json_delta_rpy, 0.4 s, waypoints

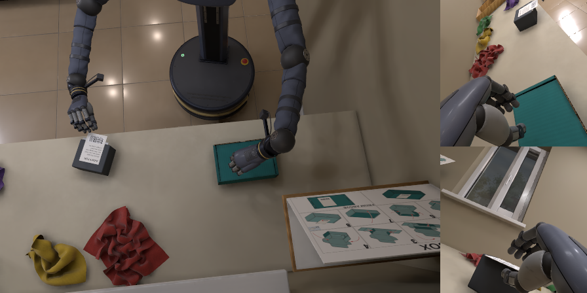R 616 -372 85, 78 48 -39, 42 7 91, 25, tips 15 27 124, 21 67 125, 4 67 126, -13 68 122, -27 70 109. L 697 205 163, 0 0 -100, -40 91 0, 28, tips 15 -25 124, 21 -68 126, 4 -68 126, -13 -69 122, -28 -71 109. Base. Camera 937 152 1279, -24 -3 -97, -11 99 0

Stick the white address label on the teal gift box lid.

{"right": {"position": {"x": 24.7, "y": 15.1, "z": -7.6}, "rotation": {"roll": -0.1, "pitch": 0.1, "yaw": -0.1}, "thumb": {"thumb_x": 0.1, "thumb_y": -0.3, "thumb_z": 0.1}, "index": {"index_x": 0.0, "index_y": 0.2, "index_z": 0.7}, "little": {"little_x": 0.0, "little_y": -0.2, "little_z": 0.0}}, "left": {"thumb": {"thumb_x": 0.2, "thumb_y": 0.0, "thumb_z": 0.0}, "middle": {"middle_x": 0.0, "middle_y": 0.3, "middle_z": 0.0}, "little": {"little_x": 0.0, "little_y": -0.2, "little_z": 0.0}}}
